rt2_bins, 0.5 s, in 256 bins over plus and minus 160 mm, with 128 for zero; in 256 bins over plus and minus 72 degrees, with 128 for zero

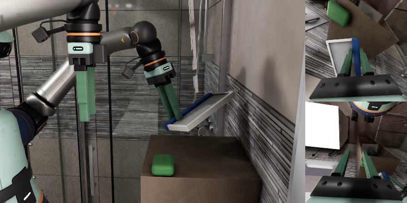R 335 -93 165, 0 0 -100, 0 100 0, 40. L 515 107 105, 37 -5 -93, -54 80 -26, 21. Camera 494 -663 319, -5 97 -22, 100 5 0

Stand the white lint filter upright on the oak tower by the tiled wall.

0 128 128 128 128 128 128 128 151 136 149 161 110 83 214
